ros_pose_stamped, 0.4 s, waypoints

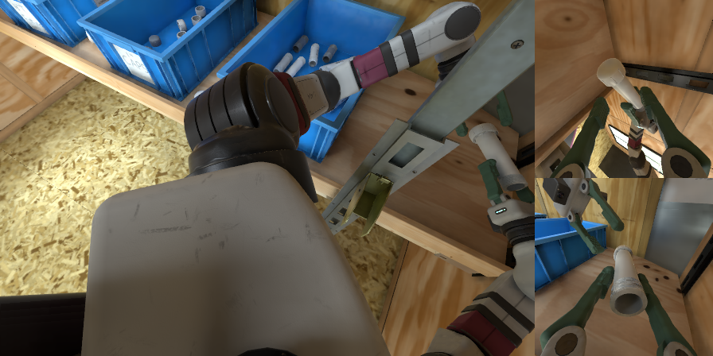R 577 139 201, 42 89 -16, 88 -44 -16, 31. L 575 236 238, 39 -73 -56, 50 -35 79, 50. Camera 66 59 600, 11 42 -90, 97 -26 0
right_pose: {position: {x: 0.5768, y: 0.1386, z: 0.2007}, orientation: {x: -0.675, y: -0.355, z: -0.516, w: 0.390}}
right_gripper: {position: 0.0308}
left_pose: {position: {x: 0.5751, y: 0.2359, z: 0.2376}, orientation: {x: 0.819, y: 0.332, z: 0.049, w: 0.465}}
left_gripper: {position: 0.0499}

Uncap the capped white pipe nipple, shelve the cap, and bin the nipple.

right_pose: {position: {x: 0.5766, y: 0.1386, z: 0.2011}, orientation: {x: -0.674, y: -0.355, z: -0.516, w: 0.390}}
right_gripper: {position: 0.0003}
left_pose: {position: {x: 0.5812, y: 0.2033, z: 0.2326}, orientation: {x: 0.779, y: 0.482, z: -0.020, w: 0.400}}
